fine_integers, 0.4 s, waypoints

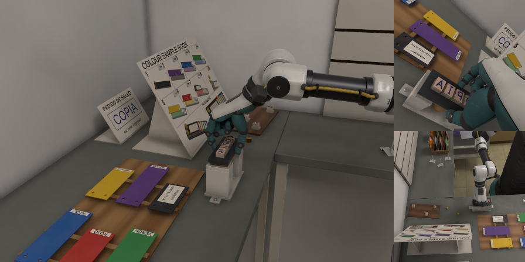R 456 -472 101, 1 2 -100, 100 2 1, 27, tips 15 17 124, 14 73 125, 6 45 63, -10 43 56, -22 42 51. Base. Camera 230 264 496, 34 -84 -42, -93 -37 -1
45649,-47203,10102,-21900,-22417,-378,2717,1477,1708,12440,1402,7337,12466,641,4514,6266,-1020,4289,5574,-2211,4172,5061,0,0,0

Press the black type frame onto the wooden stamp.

45632,-47284,9949,-21907,-22395,-357,4513,1489,549,12392,1477,8808,12464,641,4414,6816,-1020,4139,5974,-2161,4022,5411,1,14,0
